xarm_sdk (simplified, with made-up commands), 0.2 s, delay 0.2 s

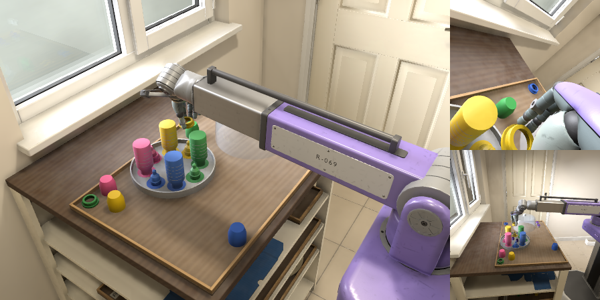R 771 -135 154, -2 -6 -100, 48 -88 4, 36, tips 14 17 122, 21 68 123, 4 68 123, -12 62 119, -28 63 108. Base. Camera 37 669 856, 47 -64 -61, -82 -57 -3
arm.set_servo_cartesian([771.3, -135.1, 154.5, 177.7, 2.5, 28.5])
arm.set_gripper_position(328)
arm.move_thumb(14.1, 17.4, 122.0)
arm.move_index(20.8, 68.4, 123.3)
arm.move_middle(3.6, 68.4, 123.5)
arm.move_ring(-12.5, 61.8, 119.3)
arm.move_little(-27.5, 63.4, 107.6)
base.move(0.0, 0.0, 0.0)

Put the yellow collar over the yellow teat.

arm.set_servo_cartesian([772.2, -136.1, 133.0, 177.9, 2.4, 28.5])
arm.set_gripper_position(188)
arm.move_thumb(15.1, 20.4, 122.0)
arm.move_index(20.8, 66.3, 122.3)
arm.move_middle(3.8, 66.1, 123.3)
arm.move_ring(-12.5, 62.2, 119.4)
arm.move_little(-27.1, 64.2, 107.6)
